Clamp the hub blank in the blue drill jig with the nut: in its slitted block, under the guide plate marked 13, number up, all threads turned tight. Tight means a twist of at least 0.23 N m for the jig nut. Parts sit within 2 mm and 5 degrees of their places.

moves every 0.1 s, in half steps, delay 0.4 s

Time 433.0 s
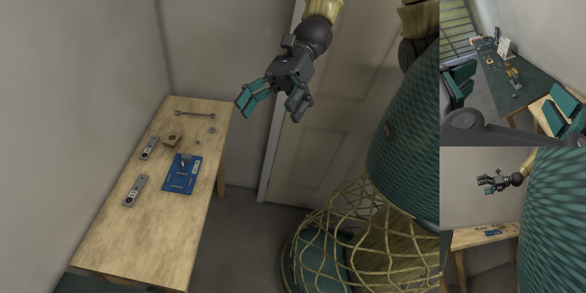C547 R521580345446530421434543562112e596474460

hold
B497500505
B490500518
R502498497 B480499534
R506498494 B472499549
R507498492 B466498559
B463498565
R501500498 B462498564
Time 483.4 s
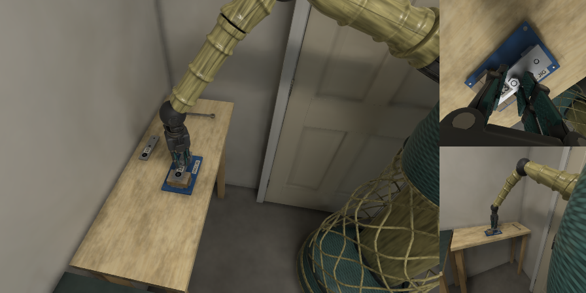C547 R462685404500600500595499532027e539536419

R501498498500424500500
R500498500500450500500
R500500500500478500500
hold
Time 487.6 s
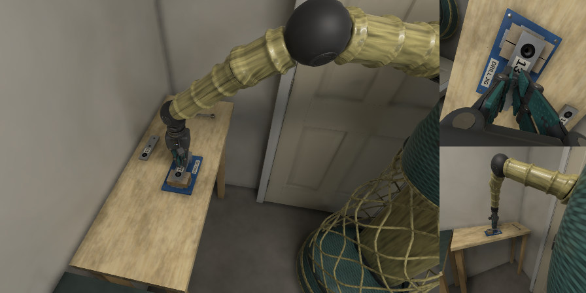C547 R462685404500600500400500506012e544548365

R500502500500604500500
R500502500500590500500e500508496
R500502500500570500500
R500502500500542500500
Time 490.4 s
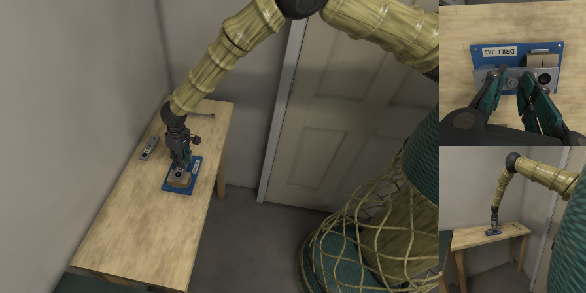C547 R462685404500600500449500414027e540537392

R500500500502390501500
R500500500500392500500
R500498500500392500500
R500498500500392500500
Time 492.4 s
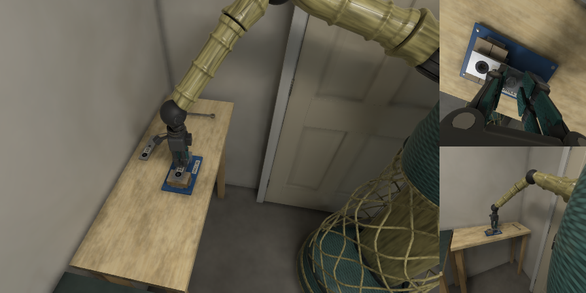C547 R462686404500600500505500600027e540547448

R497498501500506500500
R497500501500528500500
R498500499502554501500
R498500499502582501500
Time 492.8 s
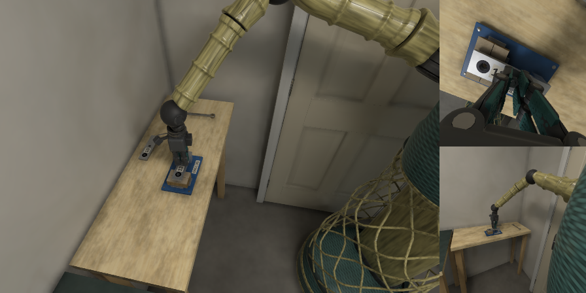C547 R462685404501600500504500600012e540547448

R498500499500602500500
R500500500500608500500
R500500500500610500500
R500500500500610500500
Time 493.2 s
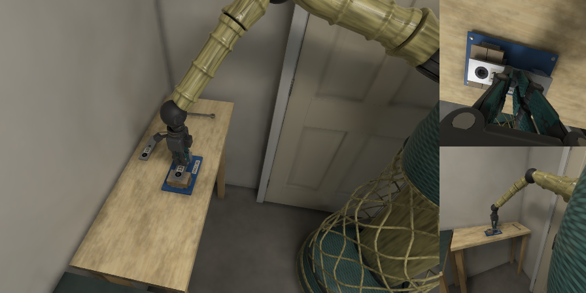C547 R462685404501600500525500597012e540546445

R498500499500610500500
R498500499500608500500
R498500499500608500500
R498500499500610500500
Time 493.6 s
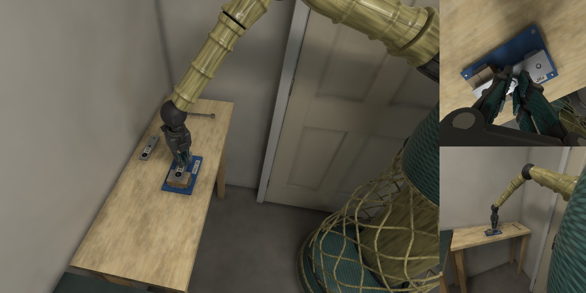C547 R462685404500600500591500541012e539541435

R500500500500608500500
R500500500500608500500
R500500500501610498500
R500500500498610499500
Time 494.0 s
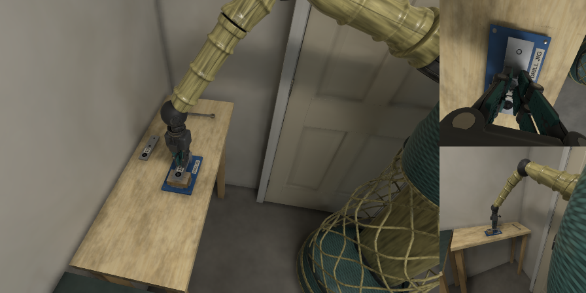C547 R462685404500600500592500461012e539537422

R500500500500608500500
R500502500501608498500
R500502500500608500500
R500502500500608500500
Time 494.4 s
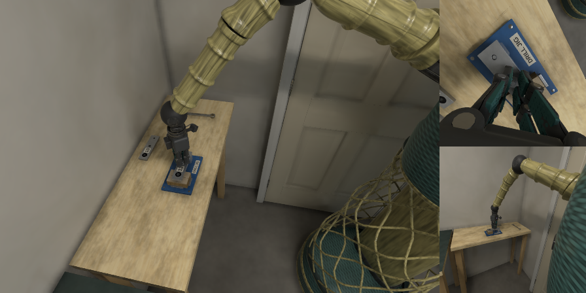C547 R462685404500600500533500405012e539535408

R500502500500610500500
R500502500501610498500
R500502500501608498500
R500502500500608500500
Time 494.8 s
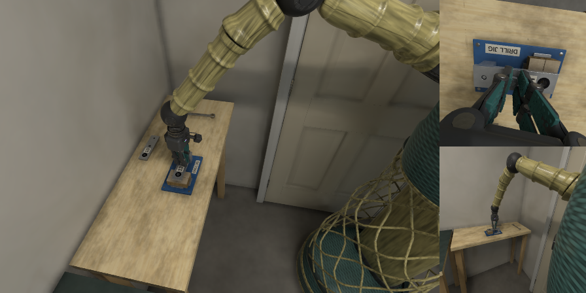C547 R462685404500600500453500412012e540536395

R502502501500608500500
R502502501501608498500
R502502501501608498500e507536440
R502502501501610498500
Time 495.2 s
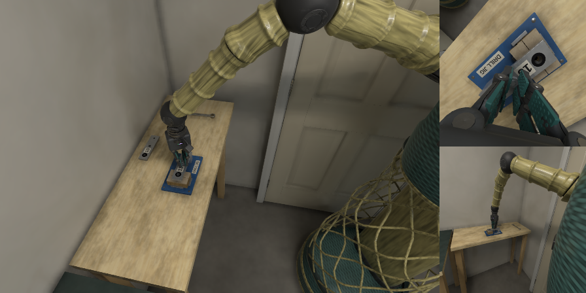C547 R462685404500600500403500475012e541540382

R502502501501610498500
R502502501501608498500
R502502501501606498500
R502502501501590498500
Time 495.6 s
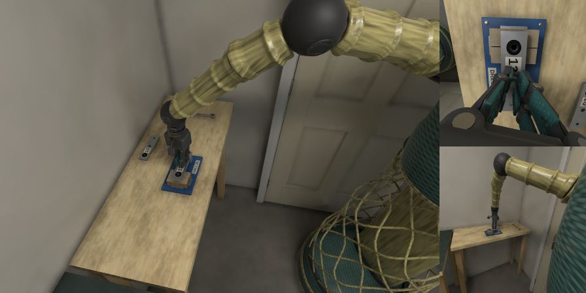C547 R462685404500600499411500546012e543546370

R502502501503568499500e507524472
R502502501502536501500
R502502501500512500500
hold
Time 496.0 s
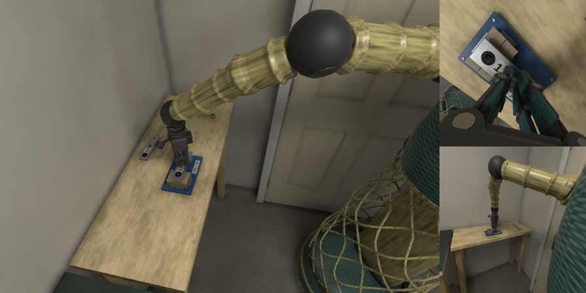C547 R462685404500600499481501598012e545552361

hold
R502502501500500500515
hold
hold
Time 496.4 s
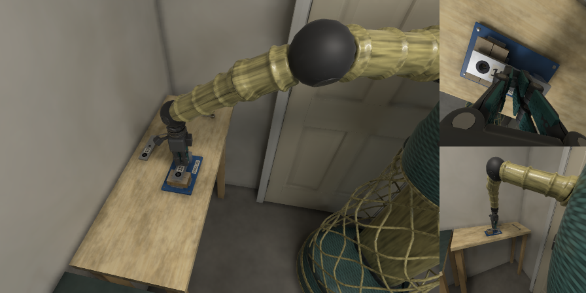C547 R462685404500600500505500600012e545555357

hold
R501500498500484500500
R501500498500460500500
R500498500500432500500e495488516
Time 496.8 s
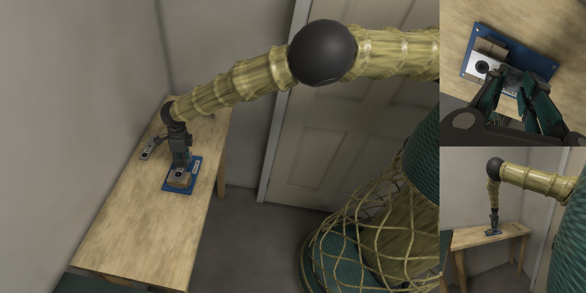C547 R462686404500600500505500600027e545555357

R499498502500408500500
R500498500500396500500
R501498498500392500500
R500498500500392500500
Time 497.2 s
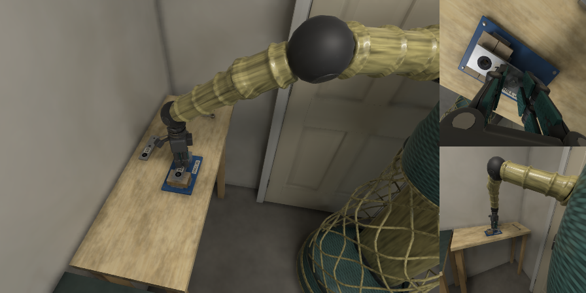C547 R462686404500600500491500600027e545554359

R500498500500392500500
R500500500500392500500
R500498500500390500500e493476547
R501498498500390500500
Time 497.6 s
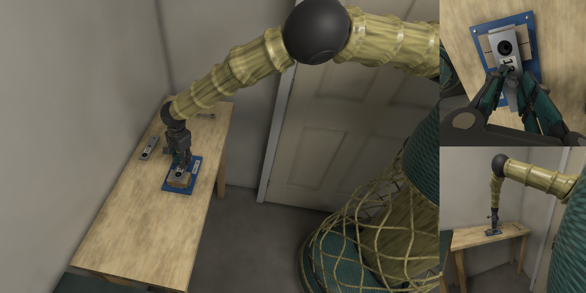C547 R462686404500600500419500558027e543548366

R499498497500392500500
R500498500500392500500
R500500500500392500500
R500498500500392500500
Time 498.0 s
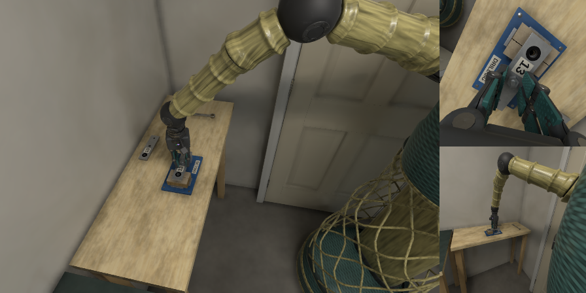C547 R462686404500600500402500479027e542542377

R500498500500392500500
R501498498500390500500
R501500498500392500500
R500500500500392500500
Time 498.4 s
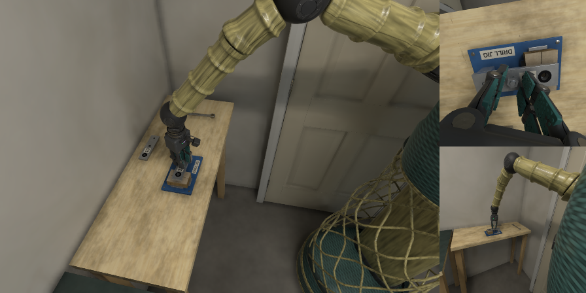C547 R462686404500600500449500414027e540538389

R500498500500392500500
R500498500500392500500
R501498498500392500500
R501500498500392500500
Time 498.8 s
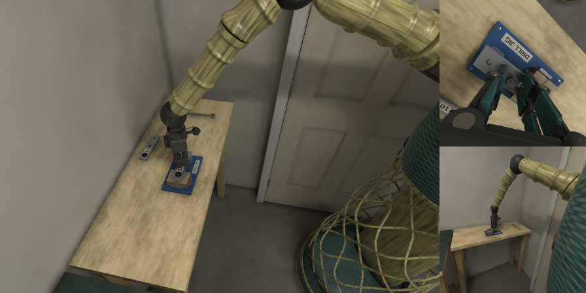C547 R462686404500600501529501404027e539536403

R500500500500392500500
R500500500500392500500e502512557
R502498501500392500500
R503498499500392500500
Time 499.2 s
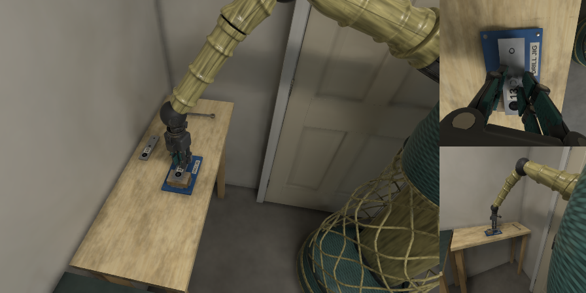C547 R462686404500600501590500457027e539536417

R500498500499392502500
R500500500500392500500
R500500500500390500500
R501500498500402500500
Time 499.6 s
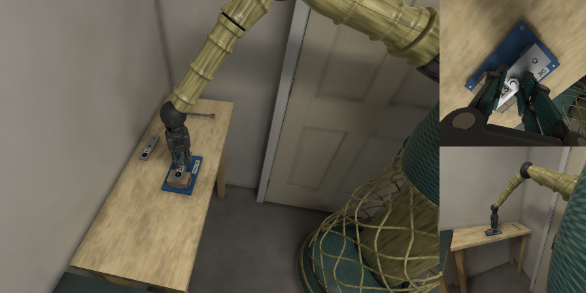C547 R462686404500600501593500537027e539539430

R501498498500420500500
R501498498500448500500
R503500499500478500500
hold
